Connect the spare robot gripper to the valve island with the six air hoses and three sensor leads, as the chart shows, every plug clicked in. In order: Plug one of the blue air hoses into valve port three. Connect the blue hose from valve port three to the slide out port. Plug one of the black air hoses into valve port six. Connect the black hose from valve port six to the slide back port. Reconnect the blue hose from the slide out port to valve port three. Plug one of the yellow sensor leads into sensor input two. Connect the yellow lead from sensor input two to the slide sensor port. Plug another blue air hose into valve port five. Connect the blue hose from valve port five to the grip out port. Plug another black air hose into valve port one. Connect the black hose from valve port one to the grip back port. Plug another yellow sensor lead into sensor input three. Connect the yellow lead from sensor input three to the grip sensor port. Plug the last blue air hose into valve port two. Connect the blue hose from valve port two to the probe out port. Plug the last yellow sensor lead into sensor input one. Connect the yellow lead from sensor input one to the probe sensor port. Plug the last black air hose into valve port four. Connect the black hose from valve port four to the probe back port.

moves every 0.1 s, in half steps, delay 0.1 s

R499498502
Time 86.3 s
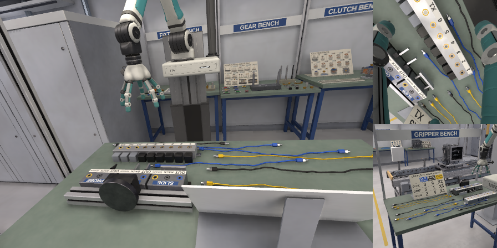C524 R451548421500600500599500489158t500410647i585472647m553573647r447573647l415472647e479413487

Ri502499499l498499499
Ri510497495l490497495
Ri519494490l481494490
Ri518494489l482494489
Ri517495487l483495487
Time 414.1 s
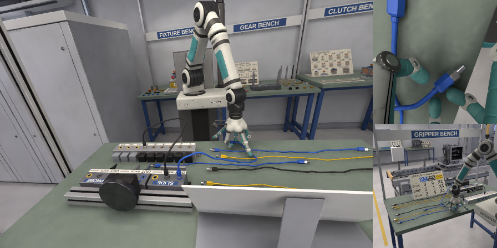C524 R551618431500600500582500558033t500476633i612463630m514520633r486520633l388464630e528469480

hold
hold
R499490502
R499482502
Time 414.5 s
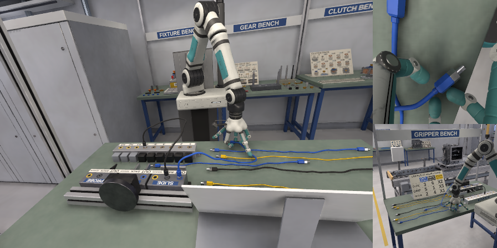C524 R551618431500600500582500558033t500476633i612463630m514520633r486520633l388464630e528468480

R498468503
R498458503500504500500
R498456503500516500500
R498462503500530500500
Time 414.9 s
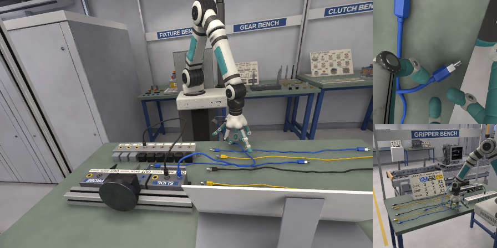C524 R550611431500600500583500555033t500476633i612463630m514520633r486520633l388464630e525465486

R496474505500548500500
R495484506500564500500
R492490507500574500500
R491494508500578500500
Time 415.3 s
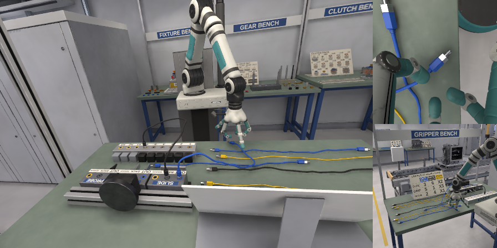C524 R550606432500600500599500512033t500476633i612463630m514520633r486520633l388464630e524463489

R493494510500580500500
R494494508500580500500
R494494508500580500500
R492494507500580500500
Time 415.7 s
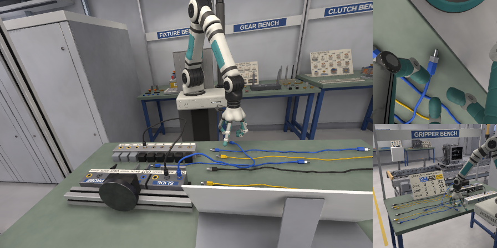C524 R549605434500600500592500460033t500476633i612463630m514520633r486520633l388464630e523462491

R492494507500578500500
R493494510501578498500
R493494510500580500500
R492494507500580500500
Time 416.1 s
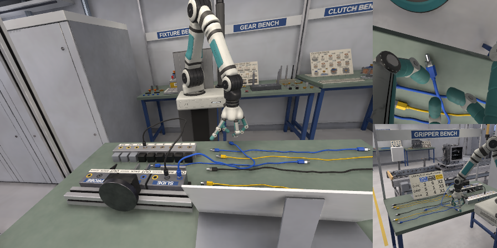C524 R547604435500600500554500416033t500476633i612463630m514520633r486520633l388464630e522461493

R494494508500580500500
R494494508500580500500
R492494507500580500500
R491494508498580499500
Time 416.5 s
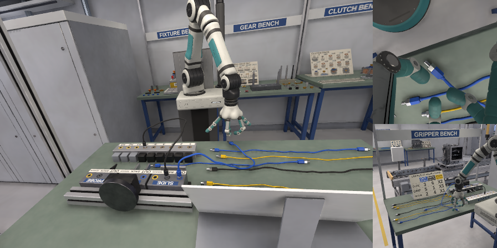C524 R546604436500600500497500400033t500476633i612463630m514520633r486520633l388464630e521461494

R491494508498578499500
R493496510500578500500
R495498506500572500500
R495500506500560500500
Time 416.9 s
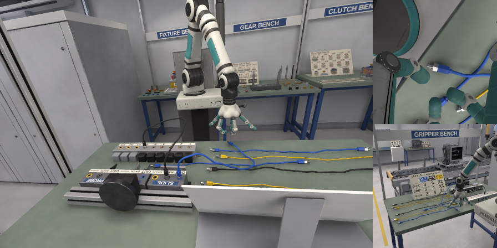C524 R545603438500600500442500419033t500476633i612463630m514520633r486520633l388464630e520460496

R495500504500542500500
R495502504500526500500
hold
hold
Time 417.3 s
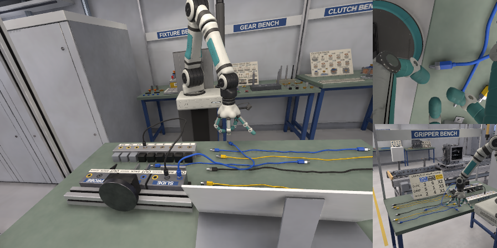C524 R544603438500600500422500438033t500476633i612463630m514520633r486520633l388464630e520460496

R499498502500500500500
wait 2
R502518491500518500500
R504538481500538500500
R505552474500546500500
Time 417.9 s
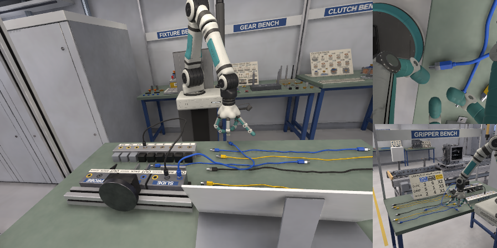C524 R545606437500600500416500446033t500476633i612463630m514520633r486520633l388464630e522462491

R502554477498544499500
R501546486498528499500
R500534497
R499522502
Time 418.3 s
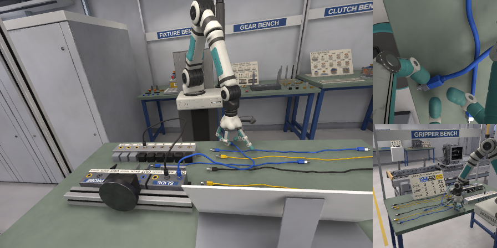C524 R546617433500600500405500469033t500476633i612463630m514520633r486520633l388464630e526467481

R498514503t500502500i501500499m499498500r501498500l499500499
R499506502t500505500m497495500r503496500
Rt500505500r503496500
Rt500505500m497495500r503496500
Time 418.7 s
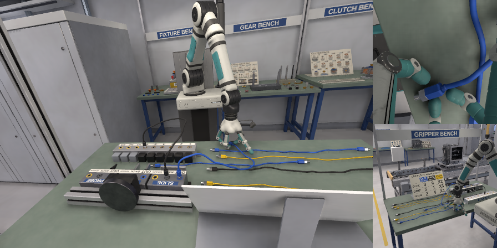C524 R546620433500600500405500468025t500480633i611464631m512516633r488517633l389464631e526468479

Rt500504500m497495500r503496500
Rt500505500m497496500r503496500
Rt500505500m496495499r503495499
Rt500501500m496495499r503495499
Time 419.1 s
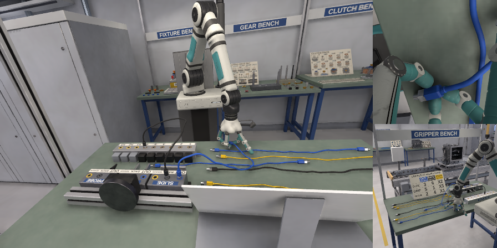C524 R546620433500600500405500468016t500484633i611464631m509512633r491513633l390464631e526468479

Rt500501498m499498498r501498498
Rt500504496i499500500m499498497r502498497l500500499
Rt500508494i496501503m498497496r503497496l503501503
Ri494502505m497496497r503496497l506502505
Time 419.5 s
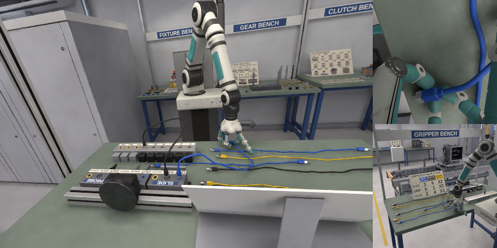C524 R546620433500600500405500468009t500487631i609465633m507509631r492510631l391465633e526468479

Rt500504498i495502504m496496497r503496497l506502504
Rt500502499i496501503l505502504
Rt500502500i496501503m496498498r504497498l506502504
Rl506502504
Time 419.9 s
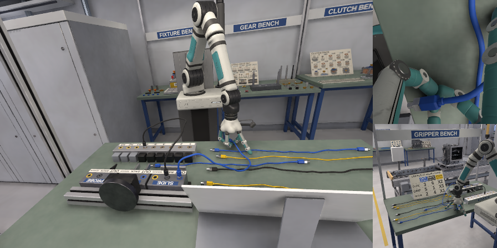C524 R546620433500600499405500468001t500493628i603466637m506506629r493507630l398467638e526468480

Rt500502500m496498498
Ri500501500l503501502
Rt500497501i501500500m499502499r501501499l497499498
Rt500489503i505498496m504509501r496508501l490496492
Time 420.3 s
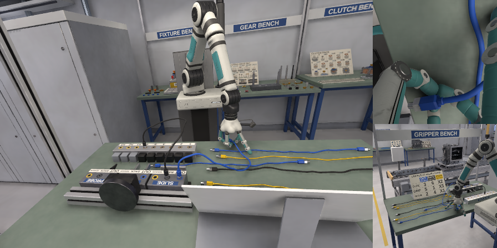C524 R546620433501600499405500468000t500493629i603466638m506505630r493507630l403469642e526468480

Rt500483504i512496490m508514502r493512502l486495489
Ri509497492m507512503r493511503
Ri504499496l492498494
Ri501500499m502503501r498503501
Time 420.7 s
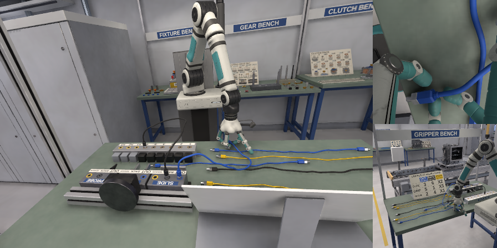C524 R546620433500600499405500468029t500477632i612463629m513518632r487518632l390464631e526468479

hold
hold
hold
hold
R497496508490506497500l498499498
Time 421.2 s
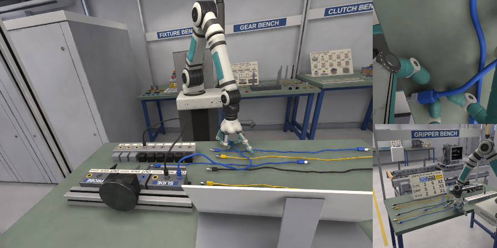C524 R546620433500600500405500468033t500476633i613463629m514520633r486519633l389464631e526468479

R495494514479510494500
R492492517475512493500
R492492514476510492500l500500499
R496496509486506495500
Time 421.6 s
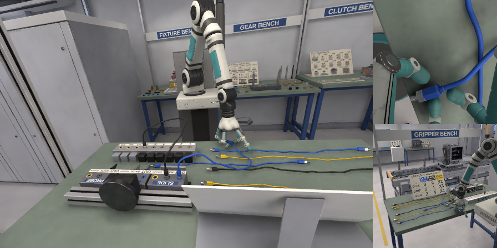C524 R545619435504599483403500476033t500476633i613463629m514520633r486519633l387463629e525465485

R499498504
hold
Rl500500501
Rt500502500m499498500r501498500l499500500
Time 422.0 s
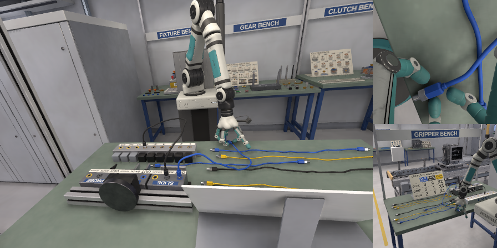C524 R545619435504598482403500477033t500476633i613463629m514520633r486519633l387463629e525465486

R499498502498500499500t500505500m497496500r503496500
Rt500505500m497496500r503496500
Rt500505500m497496500r504496500
Rt500505500m497496500r504496500
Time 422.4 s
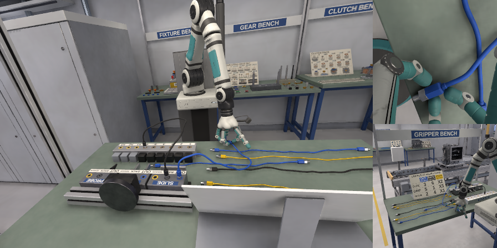C524 R545619435505598481403500477022t500481633i613463629m511516633r489516633l388464630e525465486

Rt500505500m497496500r503496500
Rt500505500m497495500r503495500
Rt500501499m499498499r501498499
Rt500504496i497501503m497496496r502496496l501500501
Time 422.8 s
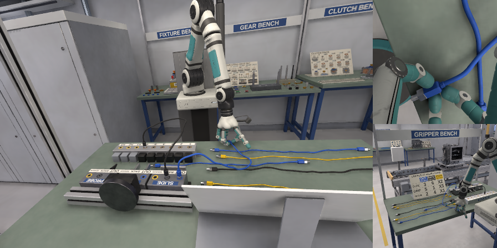C524 R545619435505598481403500477016t500484634i613463629m510513634r491513634l388464630e525465486

Rt500507493i494502505m496494493r504494493l504501504
Rt500508493i494502505m495494494l507502506
Rt500508494i494502505l507502506
Ri494502505r504495497l506502505
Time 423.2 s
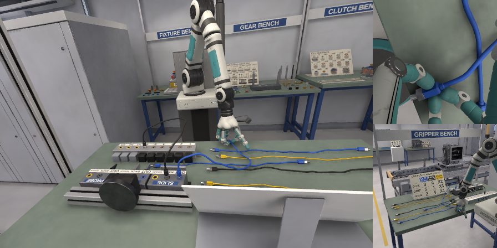C524 R545619435505598481403500477013t500485632i606466635m508512632r492511631l394466635e525465486

Ri494502505m497494497l505502504
Ri494502504l504501503
Rt500506496m498496497r503496497
Rt500502499i501500499m499499499r501499499l499500499
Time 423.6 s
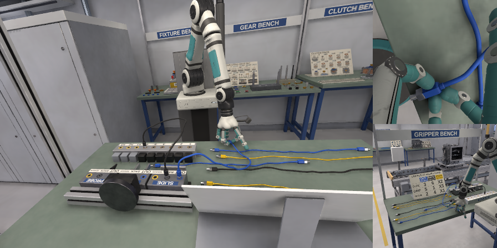C524 R545619435505598481403500477014t500485632i599468640m509512632r492512632l399467639e525465486

Rt500499500i505499497m500500499r499500500l497499498
Rm500501500r499501500
Rt500499499i502499499m500501499
Rt500499499r499501499
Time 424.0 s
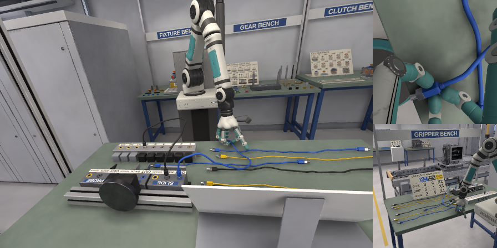C524 R545619435505598481403500477017t500483632i604467637m509514632r491513632l398467638e525465486

Rt500498499m501502499r499502499
Rt500498500
Ri501500499m501501500
R496500505i505498496m501501501r499501501l495498496
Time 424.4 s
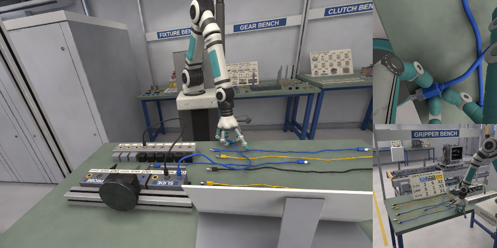C524 R545619435505598481403500477021t500481632i603466637m510515631r490514631l397467638e525465486

R497500508t500501501i509497492m501499501r500500501l490497491
Rt500504501m499497501r502497501
R498498503m498496501
Rt500501500m500500501r503496500
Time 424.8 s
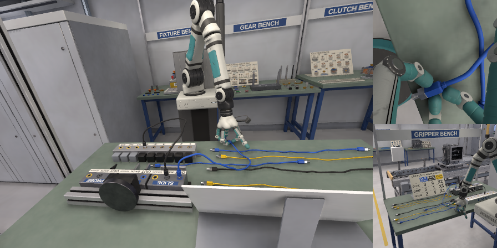C524 R545619436505598481403500477018t500483633i609464632m510514633r491513633l391465633e525464486

Rt500499499m500501499r503496500
Rt500504498m498497498r501499499
Rt500508495i501500499m496494496r502497496l499499499
Ri497501503r502497496l503501502
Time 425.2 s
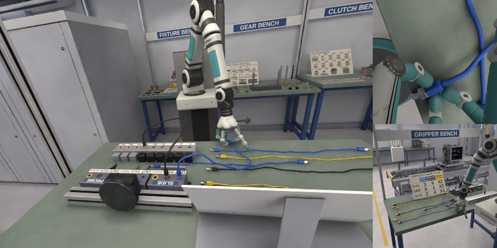C524 R545619436505598481403500477015t500484633i609465632m509513633r492512633l391465633e525464486

Ri494502505r502496496l505502504
Ri494502505l506502504
Ri495502504r501496498l503501502
Ri496501503
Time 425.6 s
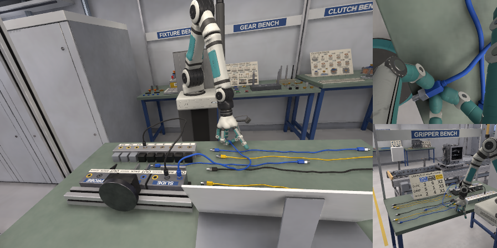C524 R545619436505598481403500477014t500485632i603467638m508513632r493512631l401468641e525464486

hold
Rr500496498l498499498
hold
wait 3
R499492502t500507495i499500500m498493496r501494497
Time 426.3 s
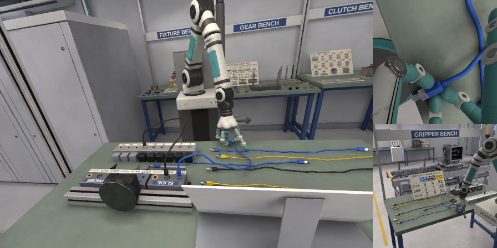C524 R545619436505598481403500477014t500485632i601467640m508513632r493511632l405469643e525464486

R497482500500498500500t500508495
R494466498502490501500i499500500
R488454496502478501500i496502503m498493495
R484452495500468500500i494502503r501494496
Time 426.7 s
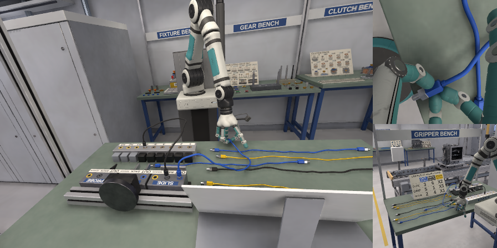C524 R544614436505598482404500472013t500485633i599468640m508513632r493511632l405469643e521462492

R478456493501462498500t500508494i495502503m498492495r501493496
R474460491503460500500t500510493i498501501m497491494r502492495
R468468489501456498500t500511492i497501501m496490493r502491494
R461478485501452498500m496490492
